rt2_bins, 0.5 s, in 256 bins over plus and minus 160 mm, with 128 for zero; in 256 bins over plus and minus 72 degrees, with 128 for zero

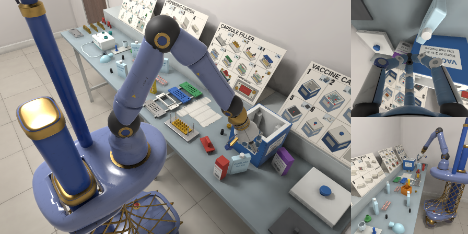R 453 -295 170, 40 -31 -86, 55 83 -4, 9, tips 0 -12 146, 11 6 146, -11 6 145. Base. Camera -159 -570 906, 44 57 -69, 79 -62 0

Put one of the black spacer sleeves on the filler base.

0 135 225 129 128 134 158 241 128 128 128 128 128 128 128 128 128 128 128 128
